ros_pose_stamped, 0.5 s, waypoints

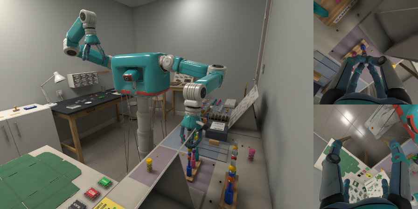R 350 -60 517, 0 0 -100, 0 100 0, 126, tips 0 -73 123, 72 0 123, 0 72 123, -72 0 123. L 429 560 159, 16 -1 -99, 98 9 16, 7, tips 0 10 123, 9 0 123, 0 -10 123, -11 0 123. Base. Camera 935 734 496, -80 -52 -29, -53 85 -5
right_pose: {position: {x: 0.3495, y: -0.0605, z: 0.5175}, orientation: {x: 0.000, y: -1.000, z: 0.000, w: 0.001}}
right_gripper: {position: 0.1261}
right_thumb: {thumb_x: 0.0000, thumb_y: -0.0726, thumb_z: 0.1232}
right_index: {index_x: 0.0724, index_y: 0.0000, index_z: 0.1233}
right_middle: {middle_x: 0.0000, middle_y: 0.0724, middle_z: 0.1233}
right_ring: {ring_x: -0.0724, ring_y: 0.0000, ring_z: 0.1233}
left_pose: {position: {x: 0.4285, y: 0.5601, z: 0.1591}, orientation: {x: 0.671, y: 0.737, z: 0.053, w: 0.062}}
left_gripper: {position: 0.0070}
left_thumb: {thumb_x: 0.0000, thumb_y: 0.0099, thumb_z: 0.1232}
left_index: {index_x: 0.0095, index_y: 0.0000, index_z: 0.1233}
left_middle: {middle_x: 0.0000, middle_y: -0.0105, middle_z: 0.1225}
left_ring: {ring_x: -0.0106, ring_y: 0.0000, ring_z: 0.1230}
base: {forward: 0.0000, left: 0.0000, turn_left: 0.000}

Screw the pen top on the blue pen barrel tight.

right_pose: {position: {x: 0.3495, y: -0.0603, z: 0.5175}, orientation: {x: 0.000, y: -1.000, z: 0.000, w: 0.000}}
left_pose: {position: {x: 0.4293, y: 0.5605, z: 0.1597}, orientation: {x: 0.670, y: 0.738, z: 0.054, w: 0.062}}
left_gripper: {position: 0.0129}
left_thumb: {thumb_x: 0.0000, thumb_y: 0.0136, thumb_z: 0.1235}
left_index: {index_x: 0.0124, index_y: 0.0000, index_z: 0.1237}
left_middle: {middle_x: 0.0000, middle_y: -0.0140, middle_z: 0.1227}
left_ring: {ring_x: -0.0143, ring_y: 0.0000, ring_z: 0.1232}
